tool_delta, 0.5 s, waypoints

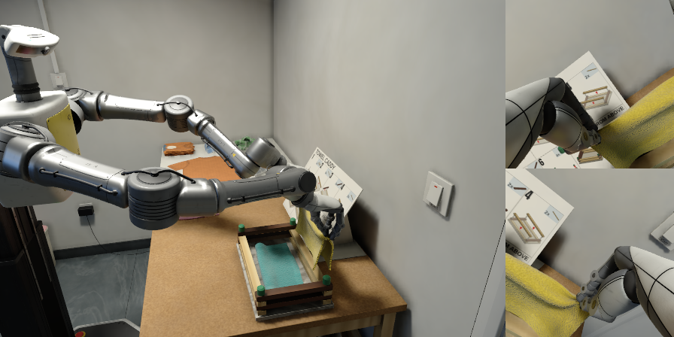R 203 561 848, 16 99 3, 97 -17 19, 0, tips 17 43 134, 27 48 134, 7 56 138, -11 51 132. L 160 563 1043, 16 99 3, -97 17 -19, 0, tips 17 -39 135, 18 -56 136, 7 -55 136, -11 -52 131. Base. Camera 771, -1 39 92, 100 2 0

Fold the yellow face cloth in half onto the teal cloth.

R500515524499500500500t502519492i495492496m499489494r500500500 L501488526501500500499t503475490i502517494m499508495r500499500 B500500500
